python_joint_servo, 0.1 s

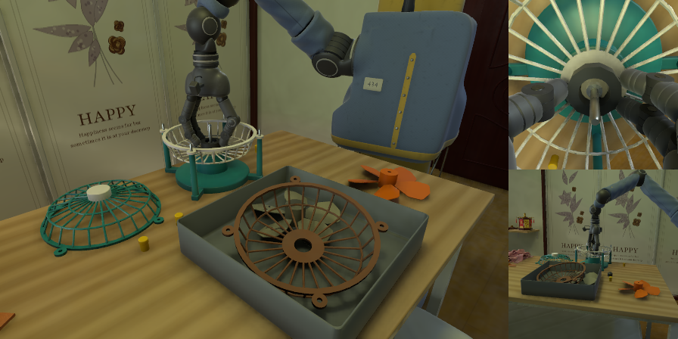R joints 143 35 -144 111 -59 32 -132, 717 -296 110, 0 0 -100, 29 -96 0, 47, tips 0 -35 177, 15 34 178, -15 34 179. Torso joints 459. Base. Camera 1295 236 384, -75 -51 -43, -56 83 -1
arm.servo_j([2.498, 0.604, -2.517, 1.941, -1.024, 0.557, -2.302])
arm.gripper.move(0.047)
arm.move_thumb(0.000, -0.035, 0.177)
arm.move_index(0.015, 0.034, 0.178)
arm.move_middle(-0.015, 0.034, 0.179)
torso.move(0.459)
base.move(0.000, 0.000, 0.000)

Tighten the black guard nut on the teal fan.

arm.servo_j([2.461, 0.639, -2.445, 1.936, -1.096, 0.536, -2.451])
arm.gripper.move(0.030)
arm.move_thumb(0.000, -0.029, 0.177)
arm.move_index(0.015, 0.029, 0.178)
arm.move_middle(-0.015, 0.034, 0.178)
